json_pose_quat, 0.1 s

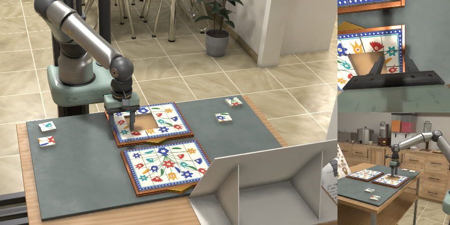R 577 74 37, 0 0 -100, 0 -100 0, 58. Base. Camera 2056 -270 1069, -80 27 -54, 30 95 5
{"arm": {"position": [0.577, 0.074, 0.037], "rotation": [0.000, -1.000, 0.000, -0.002], "gripper": 0.058}, "base": [0.000, 0.000, 0.000]}

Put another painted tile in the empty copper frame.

{"arm": {"position": [0.577, 0.074, 0.040]}}
